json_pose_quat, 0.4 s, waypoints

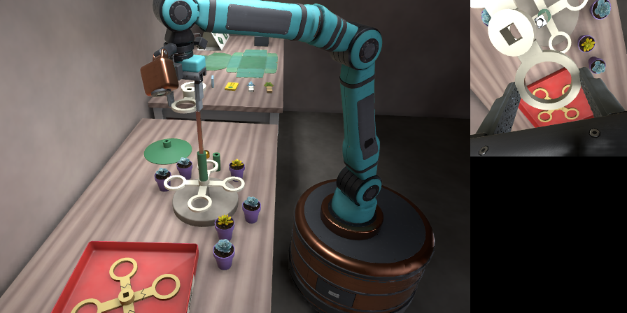R 738 131 395, 0 0 -100, -85 52 0, 69. Base. Camera 779 913 747, -18 -81 -56, -97 22 -1
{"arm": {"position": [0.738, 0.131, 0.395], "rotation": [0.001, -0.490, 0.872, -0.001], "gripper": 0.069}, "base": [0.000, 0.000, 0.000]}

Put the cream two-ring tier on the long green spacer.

{"arm": {"position": [0.720, 0.142, 0.282], "rotation": [0.000, -0.489, 0.872, 0.000], "gripper": 0.063}}
